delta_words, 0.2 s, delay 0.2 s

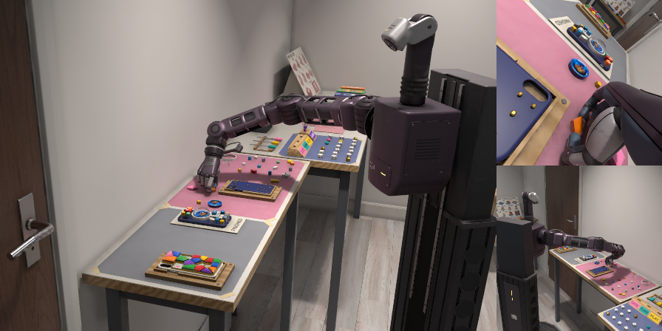R -101 679 1609, 0 100 0, -26 0 -96, 13, tips 14 20 90, 14 56 91, 5 36 60, -8 34 53, -17 33 49. Base. Camera 1500, 1 34 94, 100 -3 0

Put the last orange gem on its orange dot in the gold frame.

R right 1 up 51 near 35 cw 3 close 1t500500500i500499500m500500500r500500500l500500500 B500500500
